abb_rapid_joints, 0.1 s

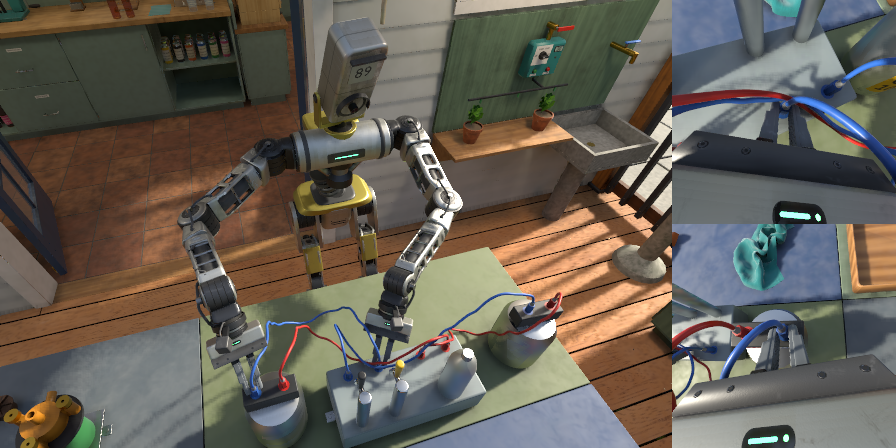R joints 80 52 -65 67 76 -63 3, 660 -377 225, 64 12 -76, 18 -98 0, 14. L joints 78 2 -84 55 63 -49 24, 644 -78 111, 53 -37 -76, -57 -82 1, 14. Torso joints 413. Base. Camera 999 -289 1016, -67 19 -72, 28 96 -1
T_ROB_R: MoveAbsJ [80.5,51.5,-65.4,66.9,75.9,-62.7,2.8], vmax, fine, tool0;
T_ROB_R: g_MoveTo 14.3;
T_ROB_L: MoveAbsJ [78.1,2.5,-84.3,55.1,62.6,-49.1,23.7], vmax, fine, tool0;
T_ROB_L: g_MoveTo 14.3;
Set_torso [413.4];
Set_base [0.0,0.0,0.0];

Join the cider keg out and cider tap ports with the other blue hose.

T_ROB_R: MoveAbsJ [80.6,51.3,-65.5,66.6,75.7,-62.7,2.9], vmax, fine, tool0;
T_ROB_R: g_MoveTo 0.3;
T_ROB_L: MoveAbsJ [78.3,2.4,-84.1,55.0,63.2,-49.9,23.4], vmax, fine, tool0;
T_ROB_L: g_MoveTo 0.3;
Set_torso [414.6];
Set_base [0.1,0.0,0.0];
